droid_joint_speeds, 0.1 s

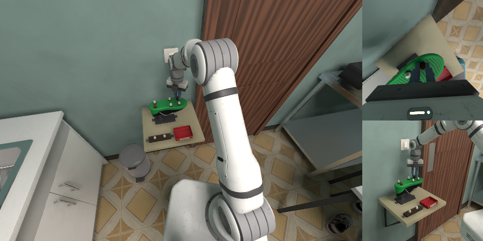R joints -26 43 81 0 55 38, 624 278 157, 0 0 -100, -21 -98 0, 13. Torso joints 425. Camera -2 161 749, 60 9 -79, 15 -99 0

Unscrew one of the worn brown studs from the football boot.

[0.00, -0.02, 0.03, -0.02, -0.04, -2.10, 0.94, 0.000]
